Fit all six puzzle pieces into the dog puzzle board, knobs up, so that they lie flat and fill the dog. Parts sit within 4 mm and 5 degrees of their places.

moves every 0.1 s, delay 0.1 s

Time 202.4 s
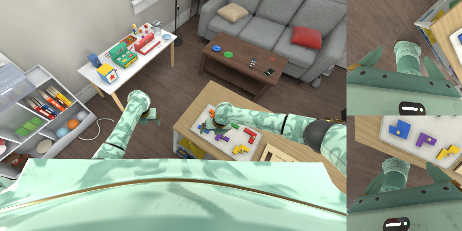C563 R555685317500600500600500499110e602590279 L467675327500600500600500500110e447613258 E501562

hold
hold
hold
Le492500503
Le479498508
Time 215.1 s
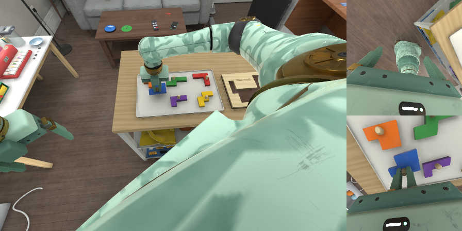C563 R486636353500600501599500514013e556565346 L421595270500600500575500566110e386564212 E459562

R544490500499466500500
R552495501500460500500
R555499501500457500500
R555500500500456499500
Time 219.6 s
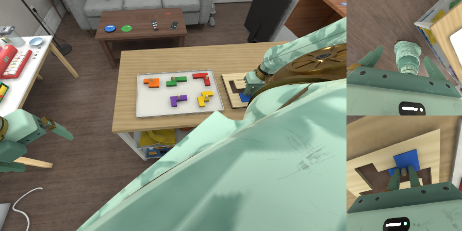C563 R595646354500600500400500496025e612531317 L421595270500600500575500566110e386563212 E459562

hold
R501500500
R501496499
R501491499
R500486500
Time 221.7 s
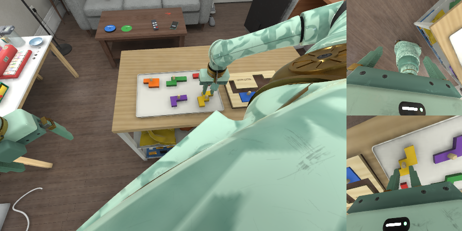C563 R543638350500600500400500496026e601544330 L421595270500600500575500566110e386563212 E459562

hold
hold
hold
R500505498
R500510496
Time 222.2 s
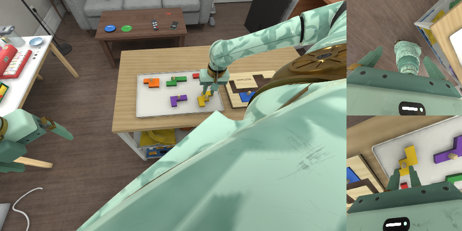C563 R543638350500600500400500496026e601544330 L421595270500600500575500566110e386563212 E459562

R500515497
R500517499
R500513499
R501507499
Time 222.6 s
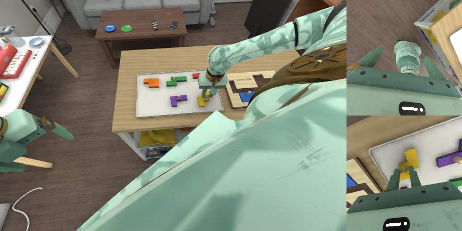C563 R543645349500600500400500496026e599548331 L421595270500600500575500566110e386563212 E459562

hold
hold
R499500500
R500500500500500500474
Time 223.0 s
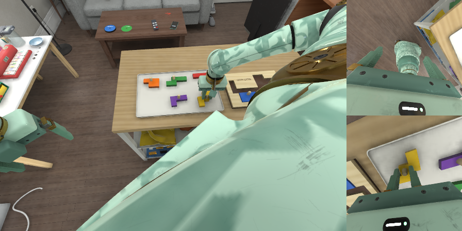C563 R543646348500600500400500496026e599548331 L421595270500600500575500566110e386563212 E459562

hold
hold
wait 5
R499499500
hold
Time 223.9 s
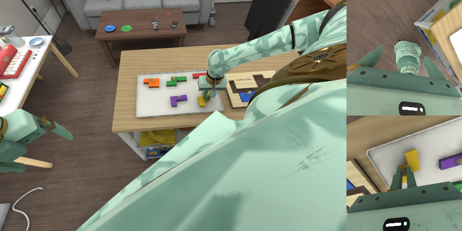C563 R543646348500600500400500496013e599548331 L421595270500600500575500566110e386563212 E459562

hold
hold
R500495499
R500489499
R500483500
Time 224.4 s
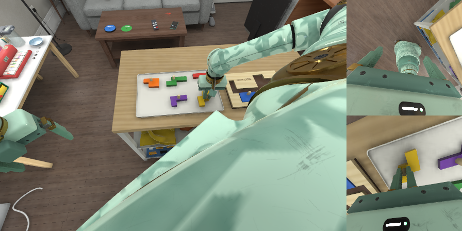C563 R543644348500600500400500496013e599547331 L421595270500600500575500566110e386563212 E459562

R502479500500501500500
R509479500499506500500
R519481501499513500500
R533485502500522500500
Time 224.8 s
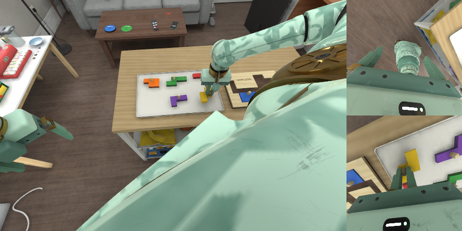C563 R547636349500600500400500506013e604541328 L421595270500600500575500566110e386563212 E459562

R545490504500531500500
R552495504500536500500e518474477
R554498505500537500500e515477478
R555499505500538499500e512480480
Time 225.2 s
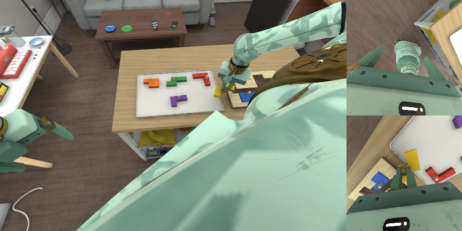C563 R564633351500600500412500547013e609532321 L421595270500600500575500566110e386563212 E459562

R556500505500538499500e510483481
R557500505500538500500
R556499505500538500500
R553500505500536499500
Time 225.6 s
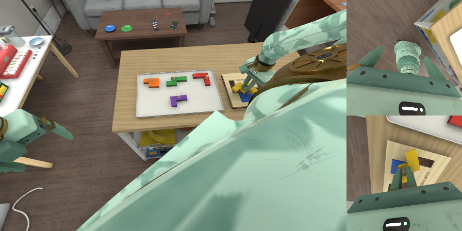C563 R591633353500600500458500591013e614523312 L421595270500600500575500566110e386563212 E459562

R549502505500533500500
R538503503500526500500
R526504502500517499500
R513508501500508499500
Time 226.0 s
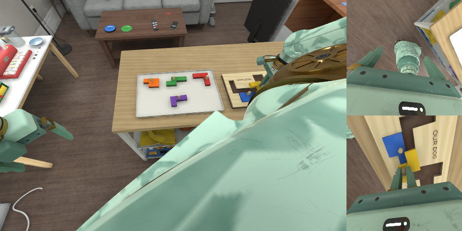C563 R607634355500600499494501600013e615523310 L421595270500600500575500566110e386563212 E459562

R504511500
R500510500
R499507500
R500504499
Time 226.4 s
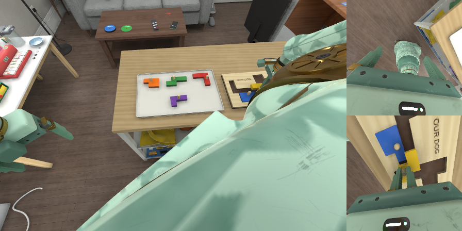C563 R609639355500600499498501600013e614525312 L421595270500600500575500566110e386563212 E459562

R500502499
hold
R500500500
hold
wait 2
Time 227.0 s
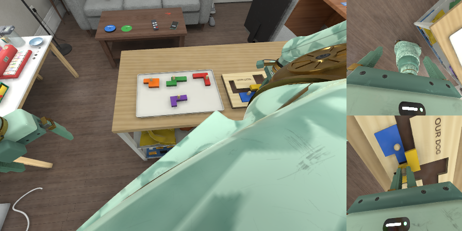C563 R609640355501600499498501600013e614526313 L421595270500600500575500566110e386563212 E459562

R500501501500501500500
R499503501500502500500
R499504500
R500504500
R500505500
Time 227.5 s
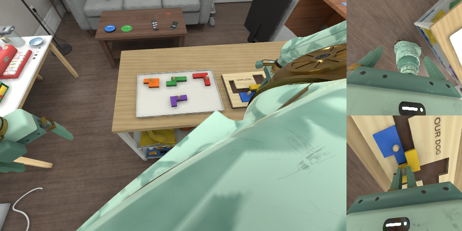C563 R609641355501600499500501600013e614527314 L421595270500600500575500566110e386563212 E459562

R500506500
R500506500501500500500
R500506499
R500507499
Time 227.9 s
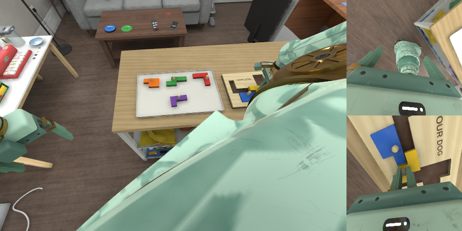C563 R609643355500600500500500600013e613528315 L421595270500600500575500566110e386563212 E459562

R500507501
R500503500
hold
R500501500
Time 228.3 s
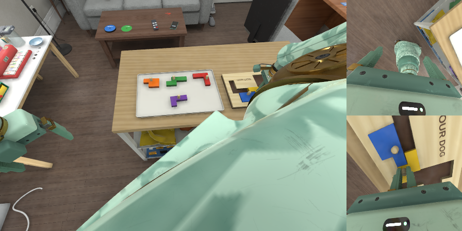C563 R609646355500600500500500600013e613530316 L421595270500600500575500566110e386563212 E459562

hold
R500501500500500500513
hold
hold
hold
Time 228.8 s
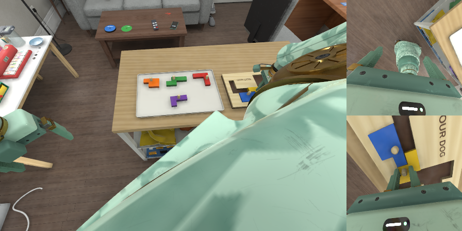C563 R609646355500600500500500600026e613530316 L421595270500600500575500566110e386563212 E459562

hold
R500496500
R500491500
R500485499
R498482499
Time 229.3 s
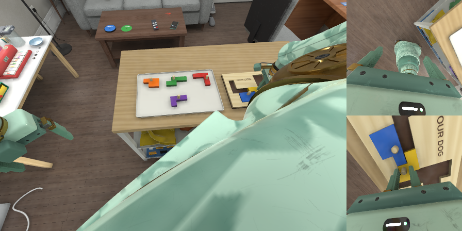C563 R608642355501600500499500600026e613527314 L421595270500600500575500566110e386563212 E459562

R490480502500501500500
R479481505
R462485509500502501500
R447491513499503501500e496507509
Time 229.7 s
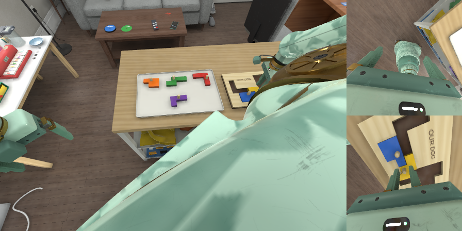C563 R599635357500600500501500600026e613524313 L421595270500600500575500566110e386563212 E459562

R439495515499503500500
R435498516500503500500
R434500516500503500500
R435500516500503500500
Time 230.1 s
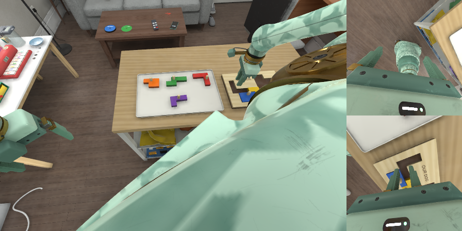C563 R576634363500600500505500600026e610529319 L421595270500600500575500566110e386563212 E459562

R434499516500503500500
R435499515500503500500
R435499516500503501500
R435500516500503501500
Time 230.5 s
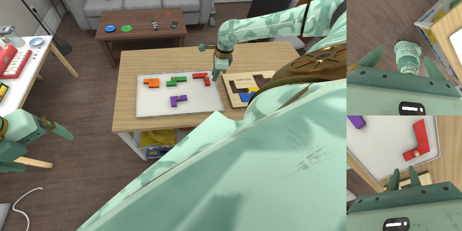C563 R544634371500600499510501599026e597547333 L421595270500600500575500566110e386563212 E459562

R435499516500503500500e456529525
R434499516500503500500
R438500515501503500500
R443502513501503500500
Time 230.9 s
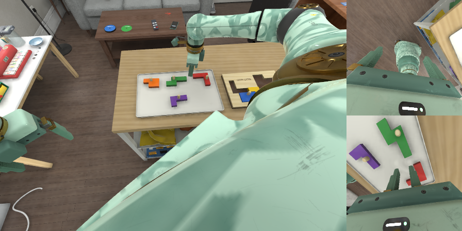C563 R520633377500600499514501599026e582556341 L421595270500600500575500566110e386563212 E459562

R456503510
R471505507
R486506504
R496506501
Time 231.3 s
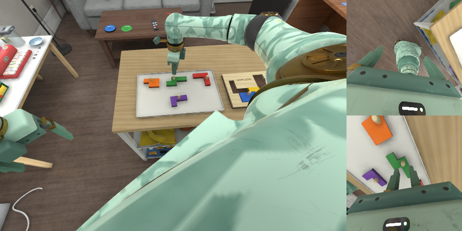C563 R503635381501600499517501599026e564563345 L421595270500600500575500566110e386563212 E459562

R501505500
R501503500
hold
R500500499500501500500
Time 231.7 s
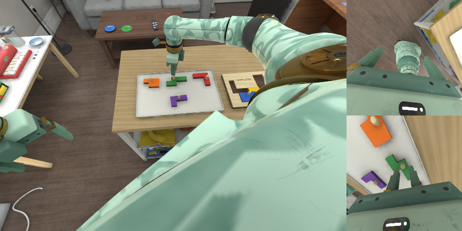C563 R503637381500600499517500599026e563564345 L421595270500600500575500566110e386563212 E459562

hold
hold
hold
R500506498
R500512497
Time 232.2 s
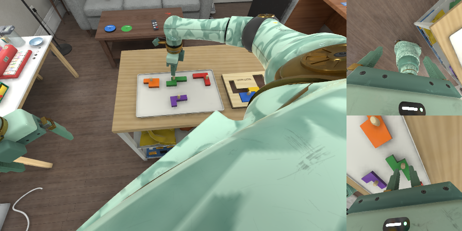C563 R503637381500600499517500598026e563564345 L421595270500600500575500566110e386563212 E459562

R500518497
R500519498
R500515499
R500509499
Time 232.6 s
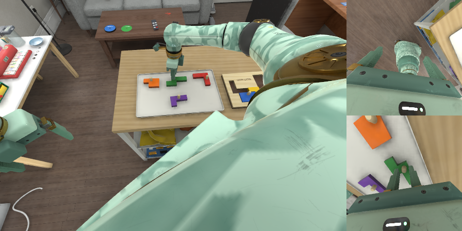C563 R503645380501600499517501598026e561568344 L421595270500600500575500566110e386563212 E459562

R500503500
hold
hold
R500500500500500500474
hold
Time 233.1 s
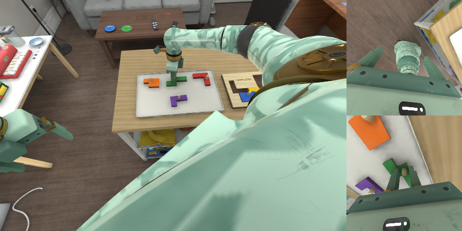C563 R503647380500600499517501598026e561568344 L421595270500600500575500566110e386563212 E459562

hold
hold
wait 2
R500494499
R500489499
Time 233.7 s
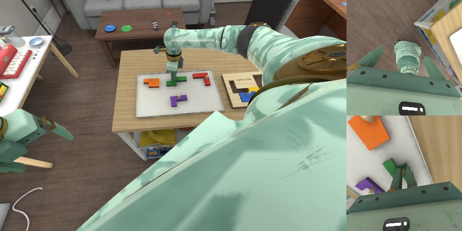C563 R503647380500600499517501598013e561568344 L421595270500600500575500566110e386563212 E459562

R501483500
R502479500
R510478498500503500500
R522480496500508500500
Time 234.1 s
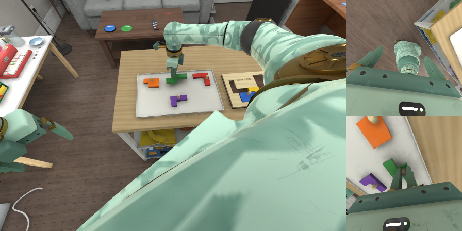C563 R503639380500600500518500598013e565564345 L421595270500600500575500566110e386563212 E459562

R538485494500514500500
R552490492499519500500
R562495491499523500500
R565499491499524500500
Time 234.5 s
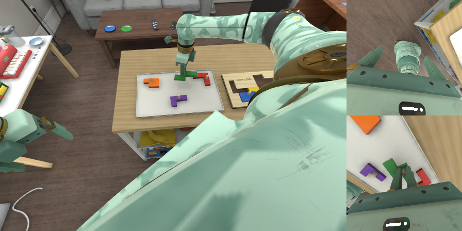C563 R518634378500600500536500593013e578559342 L421595270500600500575500566110e386563212 E459562

R566500490499524500500
R565500491500524500500
R566500491500525500500
R565500491499524500500
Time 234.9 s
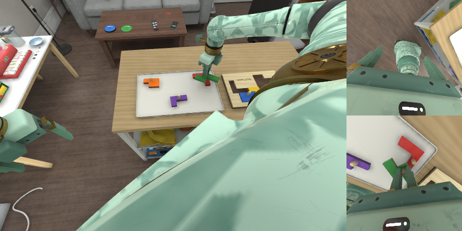C563 R545633374500600500566500575013e597547333 L421595270500600500575500566110e386563212 E459562

R564500491499524500500
R566499491500524500500
R566499490500524500500
R566499490500524499500e513479481
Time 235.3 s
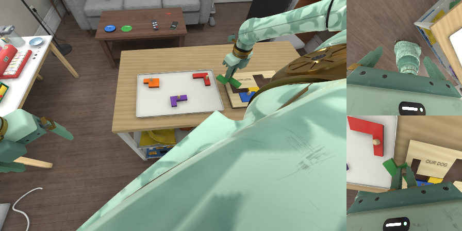C563 R573634370500600500588500547013e607534324 L421595270500600500575500566110e386563212 E459562

R566500491500524499500e511485483
R564500491500523500500e508488486
R562501491500523500500e506492489
R557501492500521499500e505498492
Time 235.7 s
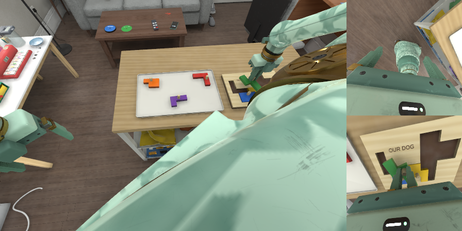C563 R601634367500600499599500513013e612527317 L421595270500600500575500566110e386563212 E459562

R545502494500517499500
R530504496500511500500
R515508498
R505510499500501499500
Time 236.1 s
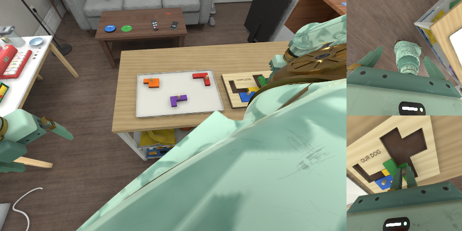C563 R621635364500600499599500487013e613528315 L421595270500600500575500566110e386563212 E459562

R500510499
R499507500
R500504500
R500502499
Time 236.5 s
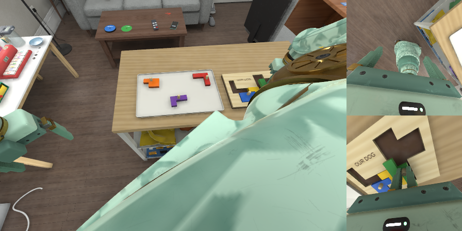C563 R622639364501600499599499487013e612530317 L421595270500600500575500566110e386563212 E459562

R499501499
hold
R500500500
hold
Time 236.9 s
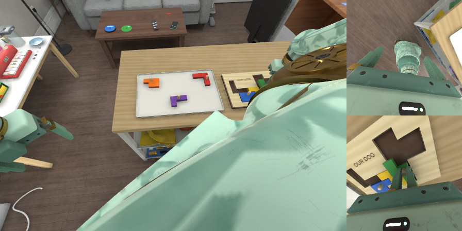C563 R621640364501600499599499487013e612530317 L421595270500600500575500566110e386563212 E459562

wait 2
R501501500
R502502501
R501503501501501500500
R501504500
